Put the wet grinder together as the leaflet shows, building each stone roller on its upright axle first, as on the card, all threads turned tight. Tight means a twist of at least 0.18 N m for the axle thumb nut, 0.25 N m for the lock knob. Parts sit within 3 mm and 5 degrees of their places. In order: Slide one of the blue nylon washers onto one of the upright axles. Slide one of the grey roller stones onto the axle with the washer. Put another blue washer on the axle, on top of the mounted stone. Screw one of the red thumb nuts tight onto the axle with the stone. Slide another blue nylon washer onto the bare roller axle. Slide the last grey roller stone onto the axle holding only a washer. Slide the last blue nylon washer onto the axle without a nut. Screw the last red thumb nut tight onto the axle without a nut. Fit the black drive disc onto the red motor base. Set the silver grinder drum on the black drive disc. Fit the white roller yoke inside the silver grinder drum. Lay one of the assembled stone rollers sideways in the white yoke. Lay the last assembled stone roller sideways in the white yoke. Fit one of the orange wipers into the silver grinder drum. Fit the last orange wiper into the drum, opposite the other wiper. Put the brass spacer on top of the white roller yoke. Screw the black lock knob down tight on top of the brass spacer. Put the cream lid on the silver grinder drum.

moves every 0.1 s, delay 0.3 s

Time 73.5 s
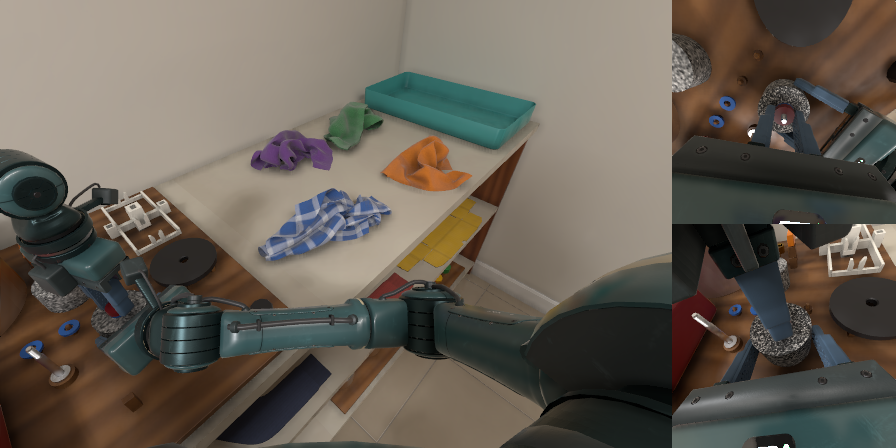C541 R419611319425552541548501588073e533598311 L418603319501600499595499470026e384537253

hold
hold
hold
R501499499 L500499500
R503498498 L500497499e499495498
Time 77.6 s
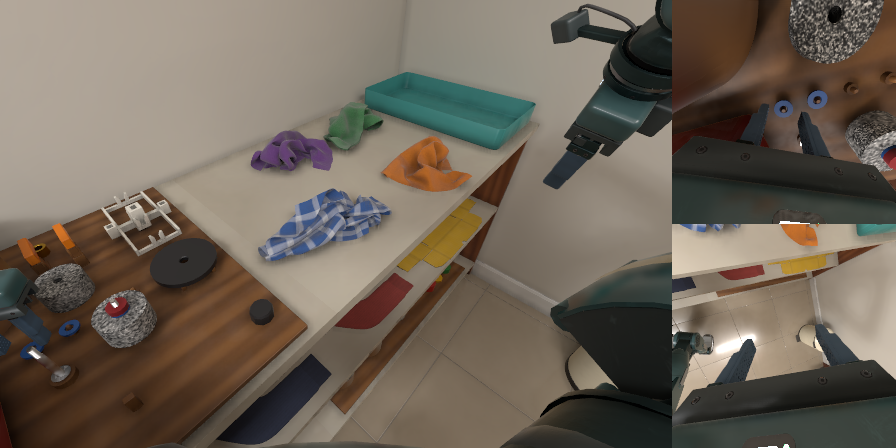C541 R578554346514590541565460565084e624529276 L384613310501600500595499530042e375541237

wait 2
L500503500
L500506500
L500509500
L499510500
L500509500
L500506500
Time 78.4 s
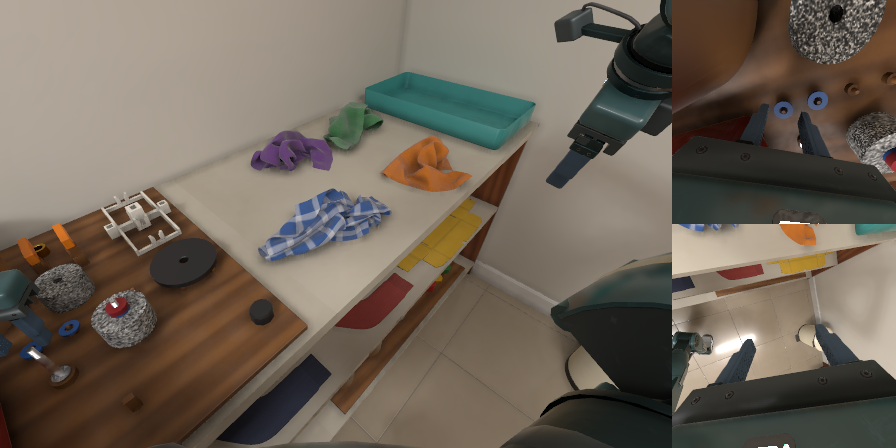C541 R579554346514590541565460565084e624529276 L384615310501600500595499530042e375541238

hold
hold
L500500500500500500460
L500500500500500500460
L500500500500500500460
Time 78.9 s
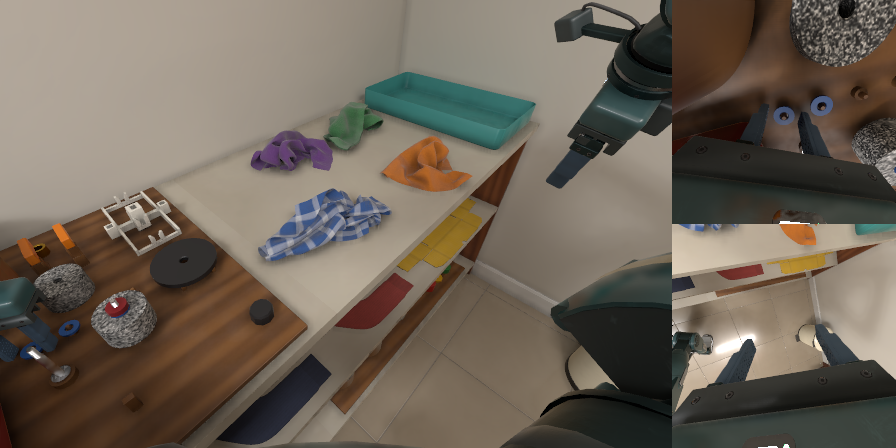C541 R579554346514590541565460565084e624529276 L384618310501600500595499530042e375543238

hold
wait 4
L500498500
L500496500
L501490499500501500500
L504482498501502500500
